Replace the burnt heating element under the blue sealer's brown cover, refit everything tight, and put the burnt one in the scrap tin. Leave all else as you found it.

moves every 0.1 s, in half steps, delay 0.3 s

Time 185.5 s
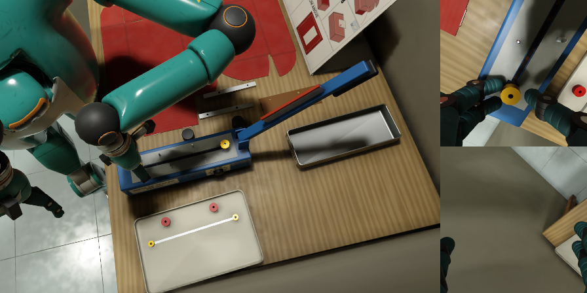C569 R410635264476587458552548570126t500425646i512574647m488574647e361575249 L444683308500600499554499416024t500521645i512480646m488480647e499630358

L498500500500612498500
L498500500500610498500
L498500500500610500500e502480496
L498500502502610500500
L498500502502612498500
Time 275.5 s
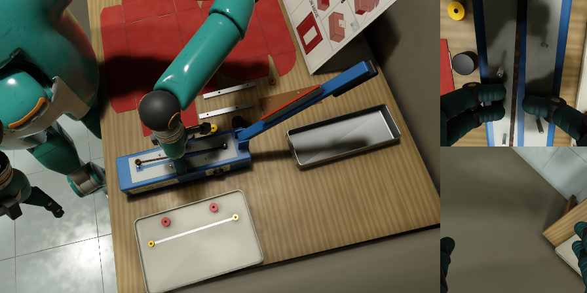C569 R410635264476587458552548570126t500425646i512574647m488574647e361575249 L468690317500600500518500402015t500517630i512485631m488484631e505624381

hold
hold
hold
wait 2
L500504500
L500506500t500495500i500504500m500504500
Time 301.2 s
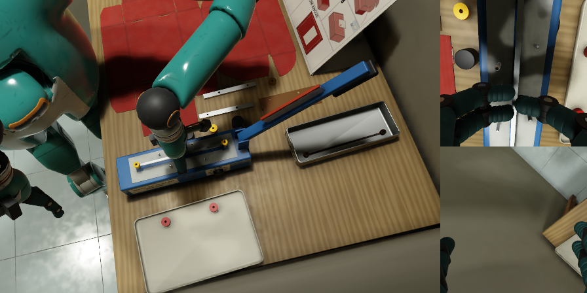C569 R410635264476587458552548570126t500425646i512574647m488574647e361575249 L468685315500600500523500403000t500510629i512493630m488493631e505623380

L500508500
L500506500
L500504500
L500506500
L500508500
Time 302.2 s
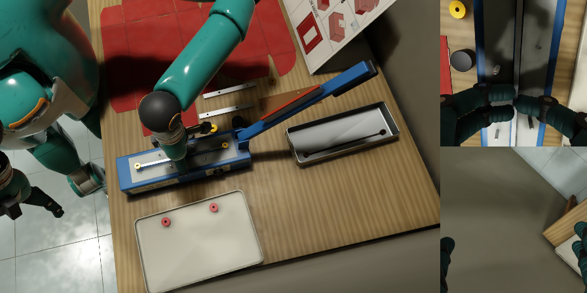C569 R410635264476587458552548570126t500425646i512574647m488574647e361575249 L468688315500600500523500403000t500510630i512494631m488494630e505624380

L500508500
L500500500
hold
hold
hold
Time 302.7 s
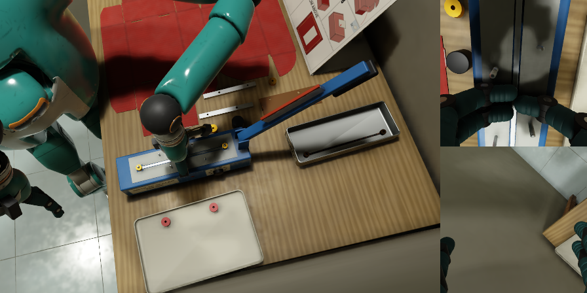C569 R410635264476587458552548570126t500425646i512574647m488574647e361575249 L468690315500600500523500403000t500509630i512495630m488493631e505626380

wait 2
Lt500497498
Lt500499499m500502499
Lt500501500m500499500
Lt500502500i500498500m500498500
Lt500503500i500496500m500497500
Lt500504500i500495500m500495500
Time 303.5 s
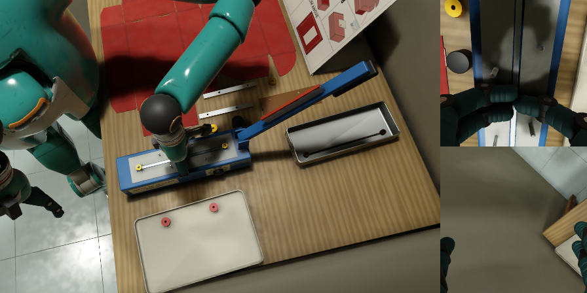C569 R410635264476587458552548570126t500425646i512574647m488574647e361575249 L468690315500600500523500403000t500509630i512495629m488493631e505626380

Lt500505500i500493500m500494500
Li500494501
hold
hold
Lt500499500
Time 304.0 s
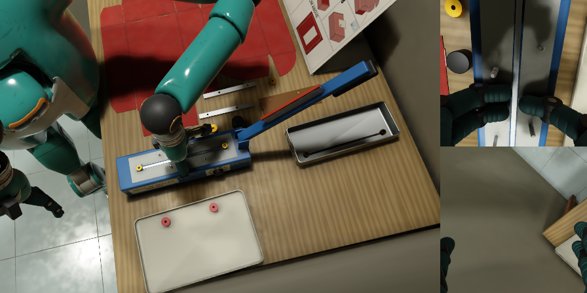C569 R410635264476587458552548570126t500425646i512574647m488574647e361575249 L468690315500600500523500403009t500514629i512489629m488488630e505626380

Lt500499500
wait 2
L500488500
L500474500
L500462500
L500458500
L500460500
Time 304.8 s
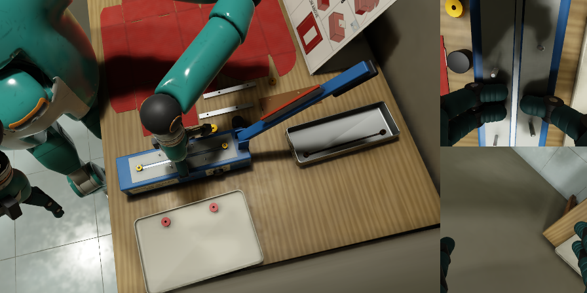C569 R410635264476587458552548570126t500425646i512574647m488574647e361575249 L468689315500600500523500403012t500515629i512487630m488486630e505625380

L500466502
L500480502
hold
hold
hold
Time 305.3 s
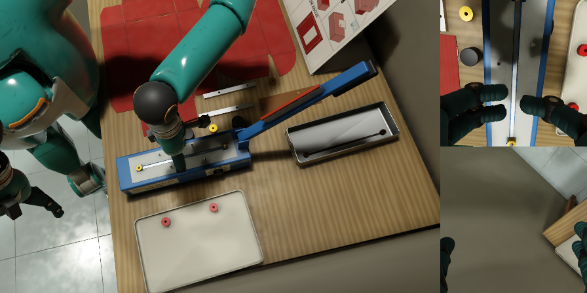C569 R410635264476587458552548570126t500425646i512574647m488574647e361575249 L468678315500600500523500403012t500515629i512487630m488486630e506620380

Lt500503503i500497503m500498503
Lt500515512i500485512m500486512
Lt500536518i500463518m500464518
Lt500547513i500451513m500452513
Lt500543504i500457504m500457504
Lt500527498i500473498m500473498
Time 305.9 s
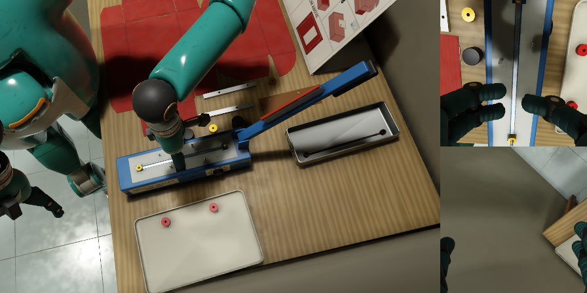C569 R410635264476587458552548570126t500425646i512574647m488574647e361575249 L468678315500600500523500403029t500524638i512477639m488477639e506620380

hold
Li500496499
hold
L502498504498494500500t500492500i500508500m500508500
L506496510498484500500t500488500i500512500m500512500
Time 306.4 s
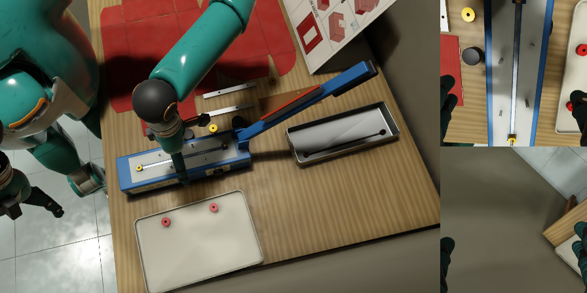C569 R410635264476587458552548570126t500425646i512574647m488574647e361575249 L468678315500600500523500403126t500573646i512427647m488427647e506620380

L513494515500470500500t500489499i500510499m500510499
L517496521500458500500t500492499i500509499m500509499
L522500531500440502500t500494499i500510499m500510499
L528500541500420502500t500494500i500511500m500511500
L532500546500408500500t500494500i500512500m500512500
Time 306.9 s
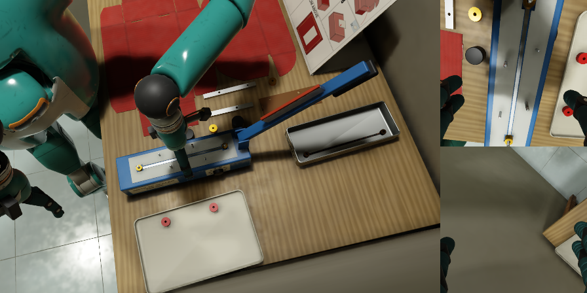C569 R410635264476587458552548570126t500425646i512574647m488574647e361575249 L470677318500600499539499408107t500562646i512438647m488439647e506618385

L532500548500404500500t500493500i500512500m500512500
L532502548500402502500t500493500i500512500m500512500
L534500548500400502500t500492500i500512500m500512500e485458559
L532500544500408500500t500492500i500512500m500512500
L528502541500420500500t500491500i500512500m500512500
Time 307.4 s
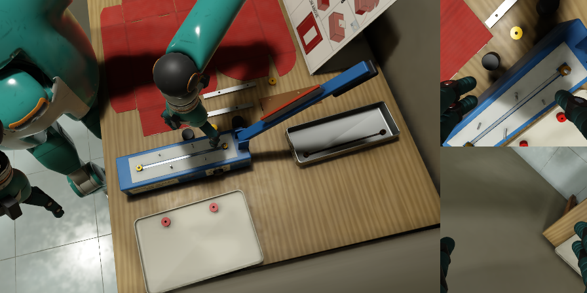C569 R410635264476587458552548570126t500425646i512574647m488574647e361575249 L478677329500600499593500463080t500552645i512455646m488456647e504612401

L520514533500444502500t500491500i500512500m500511500
L515526519500474500500t500489500i500505500m500505500
L508542510500494500500t500488500i500505500m500505500
L502556502t500488500
L500560500t500498499i500504499m500504499
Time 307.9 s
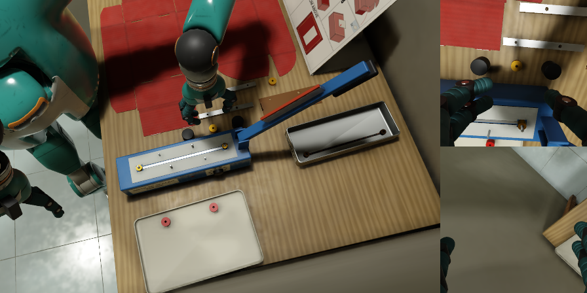C569 R410635264476587458552548570126t500425646i512574647m488574647e361575249 L486679340500600499595500532050t500540646i512473647m488473647e501605412

L500558500t500492498i500508498m500508498
L500546500t500497500i500501500m500502500
L500534500t500489498i500505499m500506499
L500520500t500499501i500496501m500496501
L500508500t500501501
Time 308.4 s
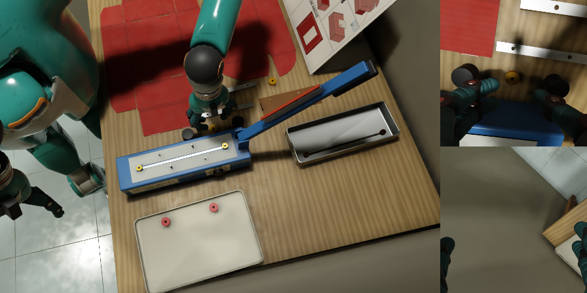C569 R410635264476587458552548570126t500425646i512574647m488574647e361575249 L486693340500600499595501532033t500528645i512478646m488478646e502611410

hold
hold
L500500498
L500508500t500498500i500501500m500501500
L500520500t500494498i500505499m500505499
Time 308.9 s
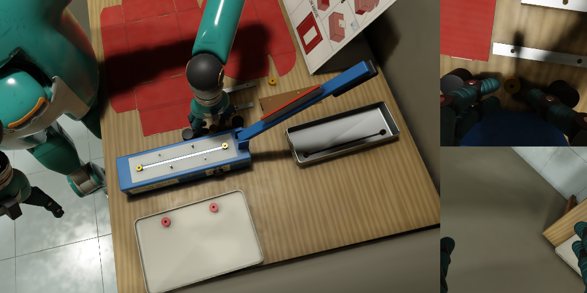C569 R410635264476587458552548570126t500425646i512574647m488574647e361575249 L486698340500600499595500532031t500524645i512476646m488477646e502615410

L500528500t500498500i500502500m500502500
L500528500t500501500
L500520502
Lm500499500
L500500500
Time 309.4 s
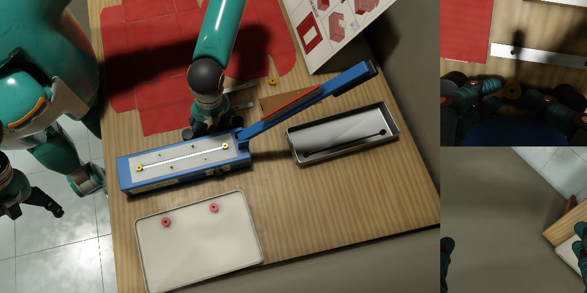C569 R410635264476587458552548570126t500425646i512574647m488574647e361575249 L486703340500600499595500532026t500522645i512479646m488479646e502618409

Lt500497500i500503500m500504500
Lt500496500i500504500
Lm500504500
Lt500496500i500504500m500504500
Lt500496500i500504500m500504500
Li500504500m500504500
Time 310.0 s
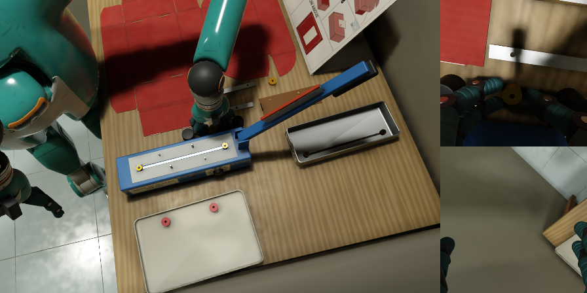C569 R410635264476587458552548570126t500425646i512574647m488574647e361575249 L486704340500600499595501532021t500520645i512482646m488482646e502618409

Li500504500m500505500
Lt500500501i500499500m500501500
Lt500495498i500503499m500503499
Lt500489496i500507497m500507497
Lt500486494i500510496m500510496
Lm500510496
